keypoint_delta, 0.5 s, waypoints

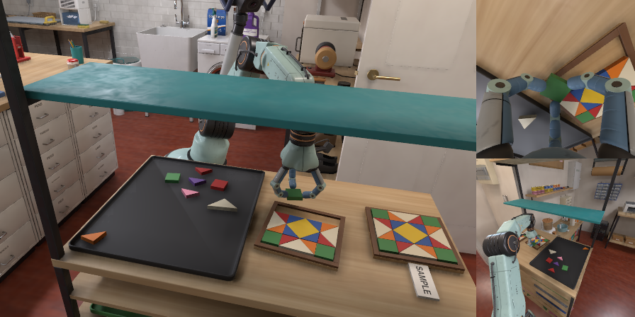R 163 494 754, -1 100 1, 1 1 -100, 39, tips 0 -25 132, 26 13 132, -26 14 132. Base. Camera 547, 2 47 88, 100 -4 0

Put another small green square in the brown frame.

R582519449517501482488500517t500503498i491498497m509498496 B500500500
